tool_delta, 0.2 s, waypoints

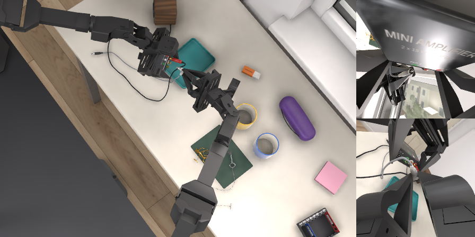R 111 1460 533, -64 22 74, 20 -88 43, 9. L 72 1477 555, 64 72 -26, 37 0 93, 64. Camera 2449, 6 96 26, 100 -6 0

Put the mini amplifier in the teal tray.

R500500500500500500495 L489498497500500500496
